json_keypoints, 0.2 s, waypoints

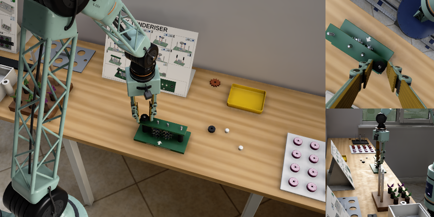R 530 -159 120, 0 0 -100, -44 90 0, 42. Base. Camera -312 -502 1265, 61 19 -77, 31 -95 1
{"arm": {"points": [530.2, -159.4, 239.7, 544.2, -186.6, 119.6, 516.8, -131.3, 119.8]}, "base": [0.0, 0.0, 0.000]}

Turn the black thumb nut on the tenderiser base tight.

{"arm": {"points": [530.9, -159.1, 239.5, 553.4, -179.7, 119.4, 508.5, -137.4, 119.5]}, "base": [0.0, 0.4, 0.000]}
